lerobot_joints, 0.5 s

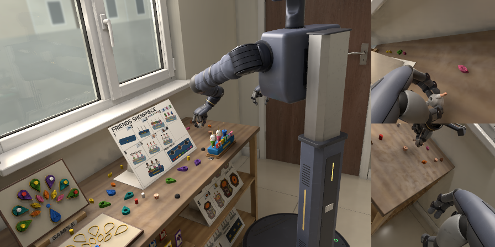R joints 60 59 -85 105 72 -38 -3, 500 -200 862, 0 0 -100, 64 77 0, 37, tips 15 21 124, 24 73 125, 6 73 125, -10 40 66, -21 40 59. L joints 66 12 -98 60 45 -96 138, 598 175 788, 4 6 -100, -16 -98 -7, 19, tips 15 -30 124, 24 -63 125, 7 -64 125, -10 -41 57, -22 -41 51. Torso joints 734. Base. Camera -859 914 1443, 85 -38 -36, -44 -89 -10
{"right_j1.pos": 60.5, "right_j2.pos": 59.4, "right_j3.pos": -84.6, "right_j4.pos": 105.5, "right_j5.pos": 72.2, "right_j6.pos": -37.9, "right_j7.pos": -3.5, "right_grip.pos": 39, "right_thumb_x.pos": 15.4, "right_thumb_y.pos": 20.7, "right_thumb_z.pos": 124.2, "right_index_x.pos": 24.1, "right_index_y.pos": 73.4, "right_index_z.pos": 125.1, "right_middle_x.pos": 5.9, "right_middle_y.pos": 72.9, "right_middle_z.pos": 125.0, "right_ring_x.pos": -9.6, "right_ring_y.pos": 40.3, "right_ring_z.pos": 65.8, "right_little_x.pos": -21.1, "right_little_y.pos": 39.5, "right_little_z.pos": 59.3, "left_j1.pos": 65.8, "left_j2.pos": 12.3, "left_j3.pos": -97.7, "left_j4.pos": 59.7, "left_j5.pos": 44.9, "left_j6.pos": -95.9, "left_j7.pos": 137.8, "left_grip.pos": 20, "left_thumb_x.pos": 15.3, "left_thumb_y.pos": -29.6, "left_thumb_z.pos": 123.8, "left_index_x.pos": 23.6, "left_index_y.pos": -63.1, "left_index_z.pos": 124.6, "left_middle_x.pos": 6.7, "left_middle_y.pos": -63.9, "left_middle_z.pos": 125.1, "left_ring_x.pos": -9.7, "left_ring_y.pos": -41.1, "left_ring_z.pos": 56.7, "left_little_x.pos": -21.6, "left_little_y.pos": -41.3, "left_little_z.pos": 51.4, "t1.pos": 734.2, "forward.pos": 0.0, "left.pos": 0.0, "turn_left.pos": 0.0}

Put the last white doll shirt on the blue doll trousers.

{"right_j1.pos": 60.4, "right_j2.pos": 59.4, "right_j3.pos": -84.6, "right_j4.pos": 105.5, "right_j5.pos": 72.1, "right_j6.pos": -37.9, "right_j7.pos": -3.4, "right_grip.pos": 39, "right_thumb_x.pos": 15.5, "right_thumb_y.pos": 21.2, "right_thumb_z.pos": 124.2, "right_index_x.pos": 24.1, "right_index_y.pos": 73.5, "right_index_z.pos": 125.0, "right_middle_x.pos": 5.9, "right_middle_y.pos": 73.4, "right_middle_z.pos": 124.9, "right_ring_x.pos": -9.6, "right_ring_y.pos": 40.3, "right_ring_z.pos": 65.9, "right_little_x.pos": -20.9, "right_little_y.pos": 39.5, "right_little_z.pos": 59.4, "left_j1.pos": 72.2, "left_j2.pos": 28.0, "left_j3.pos": -107.9, "left_j4.pos": 106.0, "left_j5.pos": 32.4, "left_j6.pos": -101.1, "left_j7.pos": 140.6, "left_grip.pos": 4, "left_thumb_x.pos": 16.5, "left_thumb_y.pos": -42.6, "left_thumb_z.pos": 120.8, "left_index_x.pos": 22.6, "left_index_y.pos": -58.2, "left_index_z.pos": 123.6, "left_middle_x.pos": 5.7, "left_middle_y.pos": -56.9, "left_middle_z.pos": 123.1, "left_ring_x.pos": -10.7, "left_ring_y.pos": -43.1, "left_ring_z.pos": 55.6, "left_little_x.pos": -21.5, "left_little_y.pos": -42.0, "left_little_z.pos": 50.8, "t1.pos": 734.5, "forward.pos": 0.0, "left.pos": 0.0, "turn_left.pos": 0.0}
